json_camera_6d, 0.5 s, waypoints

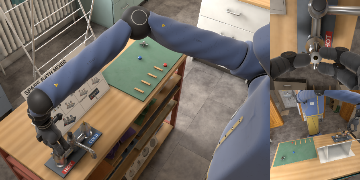R -339 249 1202, 1 67 74, 84 40 -38, 12, tips 0 -19 158, 15 16 160, -15 16 160. Base. Camera 1192, -1 -67 -74
{"arm": {"position": [-0.339, 0.249, 1.202], "rotation": [0.550, -0.625, 0.554, 0.835, 0.400, -0.378], "gripper": 0.012, "thumb": [0.000, -0.019, 0.158], "index": [0.015, 0.016, 0.160], "middle": [-0.015, 0.016, 0.160]}, "base": [0.000, 0.000, 0.000]}

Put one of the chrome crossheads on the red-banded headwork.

{"arm": {"position": [-0.339, 0.257, 1.211], "rotation": [0.549, -0.622, 0.559, 0.836, 0.400, -0.376], "gripper": 0.000, "thumb": [0.000, -0.010, 0.154], "index": [0.015, 0.009, 0.157], "middle": [-0.015, 0.009, 0.157]}, "base": [0.000, 0.000, 0.000]}
